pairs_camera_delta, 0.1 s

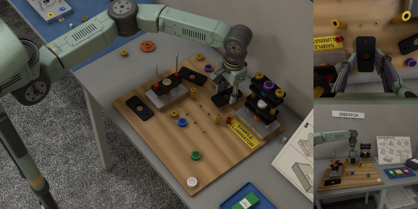R 238 -37 1342, 1 60 80, -51 -68 53, 47. Base. Camera 1909, -1 -60 -80

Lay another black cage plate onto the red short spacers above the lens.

position x=-11 y=-33 z=-42 rotation rx=+0.0 ry=-0.6 rz=-0.8 grip=-10 | base forward=+0 left=+0 turn_left=+0.0
